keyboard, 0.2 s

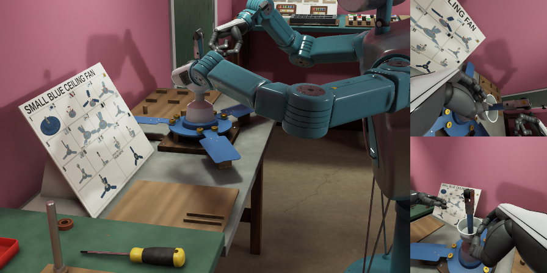R 51 361 1614, -8 75 -66, -99 -10 2, 2, tips 18 33 107, 18 57 108, 7 44 63. L -38 351 1442, 25 3 97, 84 -50 -21, 5, tips 15 -35 124, 24 -55 125, 6 -55 126. Base. Camera 616, -1 36 93, 100 2 0

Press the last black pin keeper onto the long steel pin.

R> a20 r7 w2 k14 e2 j3 x2 L> a4 r5 w15 k1 x5
